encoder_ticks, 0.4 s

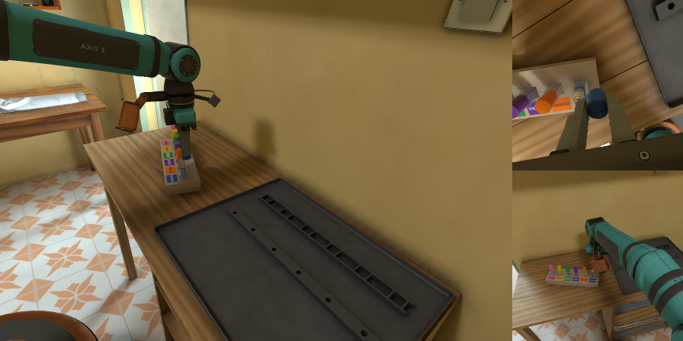R joints -3 -1 105 -1 76 -157, 642 31 918, 0 -1 -100, -34 -94 1, 23. Camera 289 -605 1278, 60 61 -51, 73 -68 5
2011,2038,3244,2042,2908,264,23

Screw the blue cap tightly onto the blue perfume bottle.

1977,2047,3244,2047,2899,143,18
